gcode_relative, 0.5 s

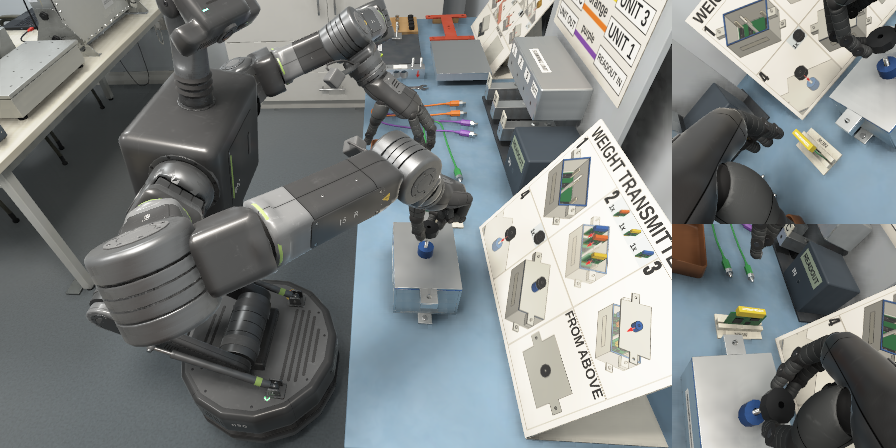R 488 -167 147, 0 0 -100, 60 80 0, 26, tips 15 26 124, 24 67 125, 6 67 125, -10 40 60, -21 40 55. L 426 24 177, 0 0 -100, -97 26 0, 96, tips 15 12 123, 21 -106 124, 4 -106 125, -13 -107 122, -28 -104 102. Base. Camera 429 -681 669, -13 69 -71, 99 13 -6

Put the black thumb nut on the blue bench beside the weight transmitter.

T1 G91 G1 X-7.0 Y-98.6 Z-3.0 A0.2 B-0.2 C-12.4 S11.5
T1 M100 (ring) 0.1 1.6 -3.1
T1 M100 (little) -0.6 2.2 -3.8
T2 G91 G1 X-0.2 Y-0.5 Z0.1
